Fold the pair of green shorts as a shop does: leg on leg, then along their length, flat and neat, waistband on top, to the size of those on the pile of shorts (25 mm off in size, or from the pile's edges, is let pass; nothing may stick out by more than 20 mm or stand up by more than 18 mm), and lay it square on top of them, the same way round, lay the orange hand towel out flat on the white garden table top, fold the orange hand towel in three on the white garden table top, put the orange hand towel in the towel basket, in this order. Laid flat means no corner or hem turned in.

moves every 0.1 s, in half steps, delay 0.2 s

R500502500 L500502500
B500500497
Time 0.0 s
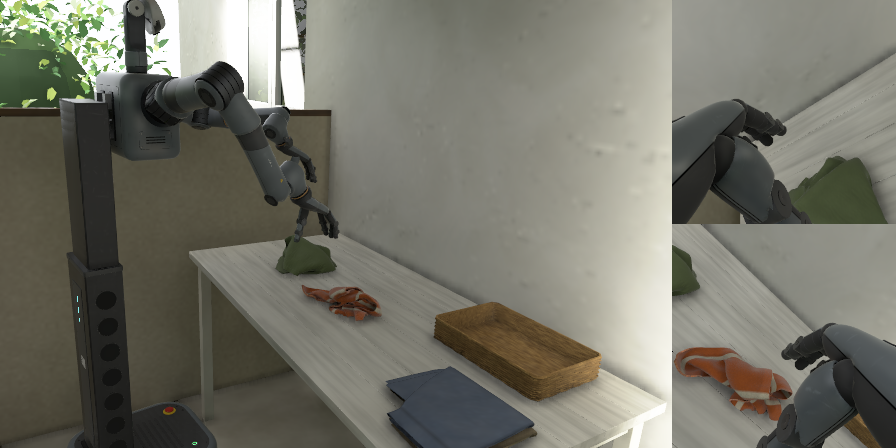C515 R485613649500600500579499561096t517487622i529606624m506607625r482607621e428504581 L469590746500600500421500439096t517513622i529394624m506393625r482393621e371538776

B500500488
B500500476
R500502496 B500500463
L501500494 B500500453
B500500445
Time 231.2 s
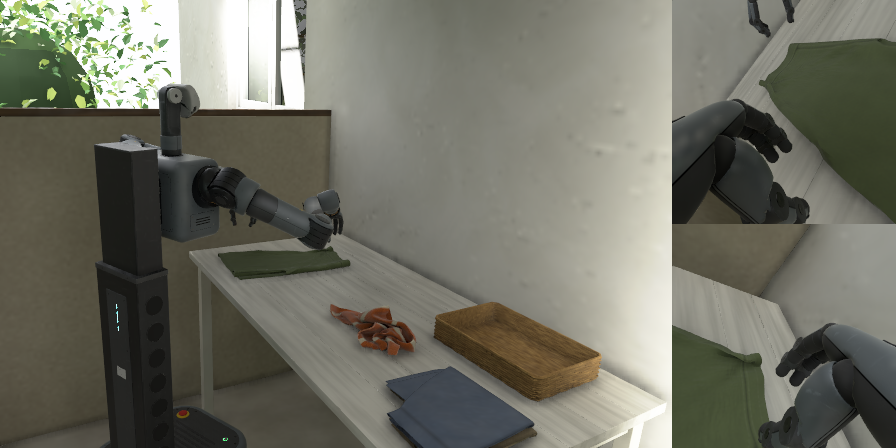C515 R500649771504598518520482596050t517513623i527580625m506581624r484580621e486612650 L407649803499600500400499501050t516487624i527420624m506420625r484420621e302572780

R505502489500502500500 L478502506 B500500484
R505502491500502500500 L474502506500496500500 B500500483
R505502493 L473500509500494500500 B500500481
R505502493500502500500 L469500511500492500500 B500500480
R503502494 L467502511500492500500 B500500479
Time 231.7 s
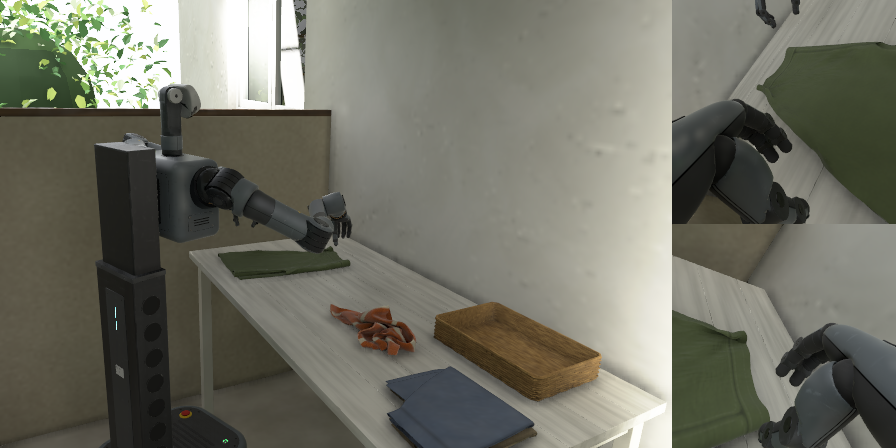C515 R508649760505598517527482594050t517513623i527580625m506581624r484580621e485611641 L410649802500600500400500504050t516487624i527420624m506420625r484420621e305571782

R501500494 L463502512500492500500 B500500478
R501500494 L461502512500492500500 B500500477
R502502496 L459502514500492500500 B500500477
R502502498 L457502514500492500500 B500500477
R502502498500502500500 L457502514500492500500 B500500477
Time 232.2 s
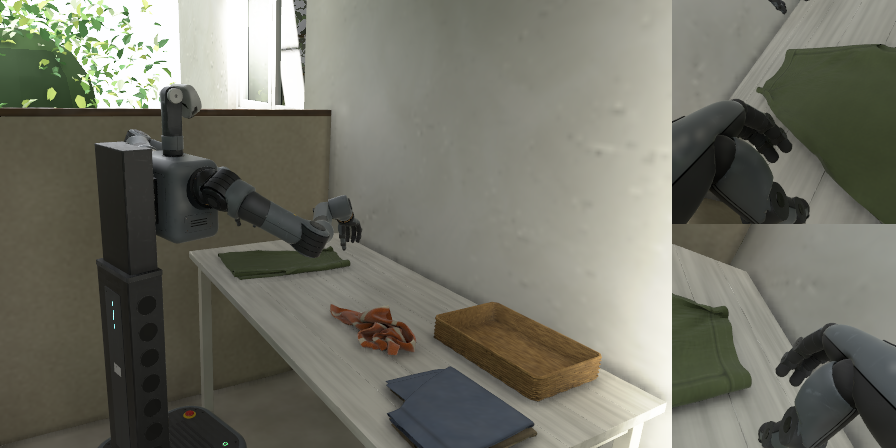C515 R516648746507598517536482592050t517513623i527580625m506581624r484580621e483611629 L412649801500600500400500504050t516487624i527420624m506420625r484420621e307567782

L457502514500490500500 B500500477
L457502514500490500500 B500500478
R500502502 L457502514500492502500 B500500479
R498502504 L459502514500492502500 B500500479
R498502504500498500500 L461502514498492500500 B500500480
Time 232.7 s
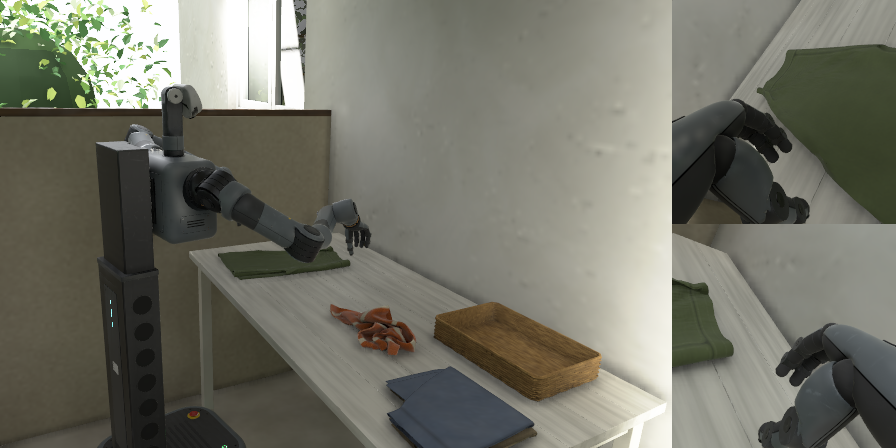C515 R523649732508598516545482588050t517513623i527580625m506581624r484580621e479611619 L412649801500600501400500504050t516487624i527420624m506420625r484420621e310563782

R498502504 L463502512498492500500 B500500482
R497502506 L463502512500492500500 B500500484
R495502509 L465502511500492500500 B500500486
R497500508500498500500 L469502511500494500500 B500500488
R497500510 L473504509500494500500 B500500489
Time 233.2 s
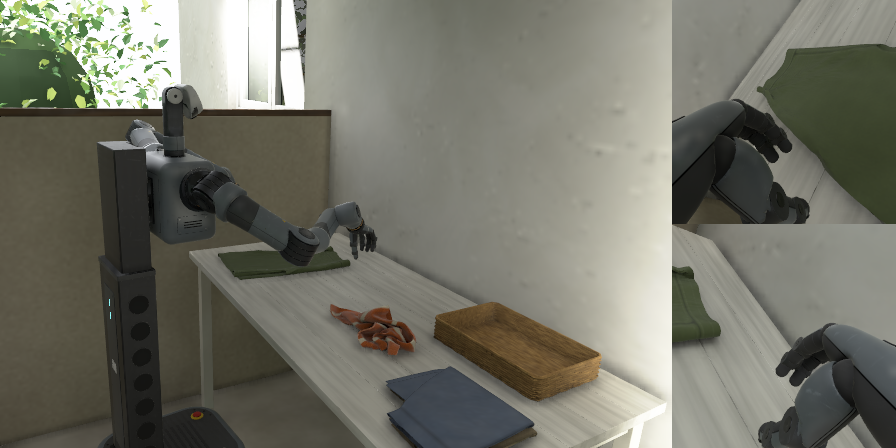C515 R527649722509598515550482585050t517513623i527580625m506581624r484580621e476611611 L411648801500600500400500504050t516487624i527420624m506420625r484420621e312558781

R497502510500498500500 L477502508 B500500491
R497502508 L480502506500496500500 B500500494
R495502511500498500500 L484502505 B500500497
R495502513 L486502505500498502500
R495502513500498500500 L488500505500498500500
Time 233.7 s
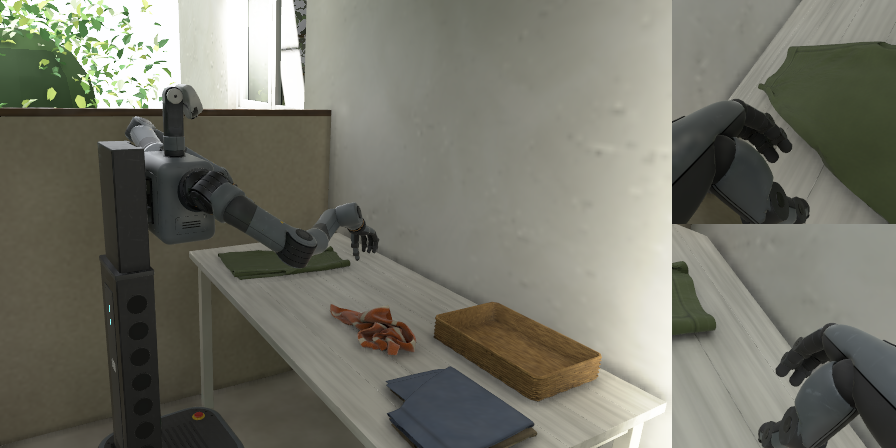C515 R528649719509598515551482584050t517513623i527580625m506581624r484580621e474612609 L409649802500600500400500502050t516487624i527420624m506420625r484420621e313555779

R497502508 L492502503500498500500
R498502504500498500500 L496502500
hold
hold
hold
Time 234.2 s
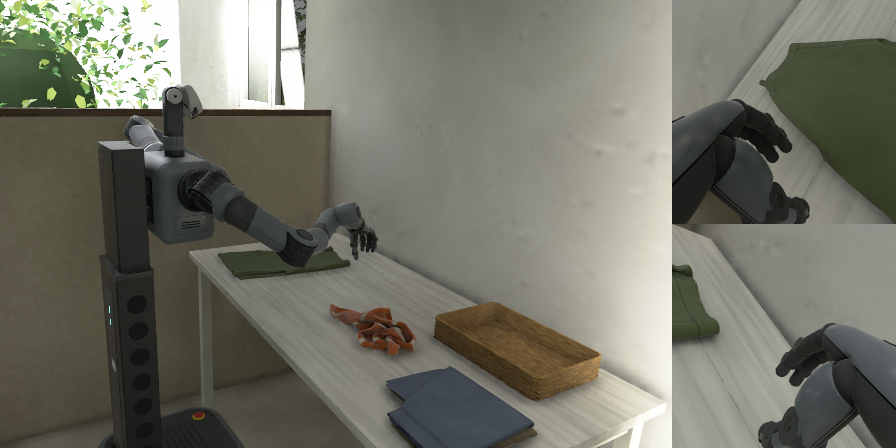C515 R527649721509598515550482585050t517513623i527580625m506581624r484580621e474612611 L407649803500600500400500501050t516487624i527420624m506420625r484420621e312554778

R498502518i500501500r500501500 L522502500t500494500i499505500m500506500r501506500
R495502537498502500500 L546502500500498500500t500489500i499511500m500511500r501511500
R494504547496504502500 L558504501t501491499i500505500m500503499r500506500
R494506547 L560504500500498500500t501500500m500501500r500501500
R492504547498502500500 L562502498500496500500t500498500i500503500m500503500r500503500
R492504545498504500500 L564502496t500491498i499506499m500505499
